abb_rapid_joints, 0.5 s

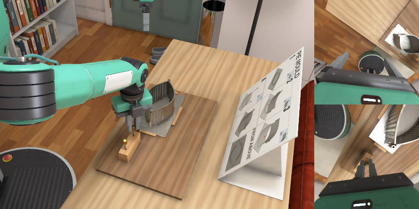R joints 112 34 -127 105 -77 63 131, 571 -163 893, 0 -3 -100, 93 36 -1, 13. L joints 100 40 -87 93 97 -100 54, 621 230 1049, 0 0 -100, 0 -100 0, 110. Torso joints 583. Camera 586 -865 1637, 6 73 -68, 100 -6 3
T_ROB_R: MoveAbsJ [112.4,34.1,-127.1,104.6,-77.1,63.3,130.6], vmax, fine, tool0;
T_ROB_R: g_MoveTo 12.6;
T_ROB_L: MoveAbsJ [99.8,39.6,-86.5,93.0,97.2,-100.0,54.2], vmax, fine, tool0;
T_ROB_L: g_MoveTo 110.0;
Set_torso [582.9];

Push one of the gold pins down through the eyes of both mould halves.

T_ROB_R: MoveAbsJ [118.2,34.5,-122.4,103.3,-70.6,71.0,128.0], vmax, fine, tool0;
T_ROB_R: g_MoveTo 0.0;
T_ROB_L: MoveAbsJ [99.8,39.6,-86.5,92.9,97.2,-99.9,54.1], vmax, fine, tool0;
